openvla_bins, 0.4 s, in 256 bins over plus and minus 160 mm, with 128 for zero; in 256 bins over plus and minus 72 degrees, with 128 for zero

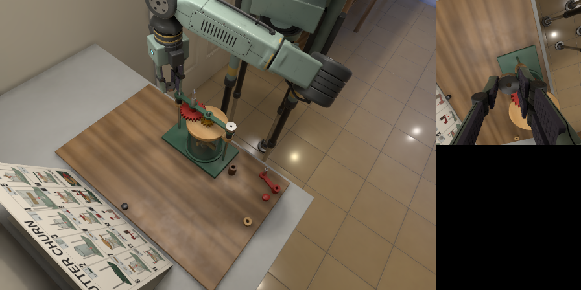R -130 -164 770, -12 54 83, 83 -40 38, 27. Base. Camera 807, 11 -54 -84

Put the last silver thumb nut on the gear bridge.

153 130 127 130 120 116 41 128 128 128
